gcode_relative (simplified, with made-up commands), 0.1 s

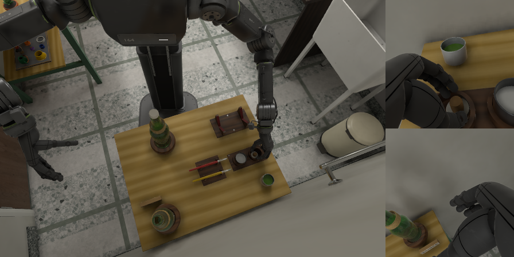R 548 -188 423, 11 75 -66, 84 -42 -34, 81, tips 13 -10 103, 18 89 104, 3 90 105, -11 90 102, -24 88 86. L 443 434 37, 28 -37 -88, -79 -61 0, 26, tips 13 -21 104, 20 -59 105, 5 -60 105, -8 -34 55, -18 -33 50. Base. Camera 692 121 998, -36 3 -93, 3 100 2

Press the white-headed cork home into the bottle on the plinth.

T2 G91 G1 X0.0 Y0.0 Z0.0 A0.0 B0.0 C0.0 S27.4
T2 M100 (thumb) 0.0 -1.4 0.0
T2 M100 (middle) 0.0 1.5 0.0
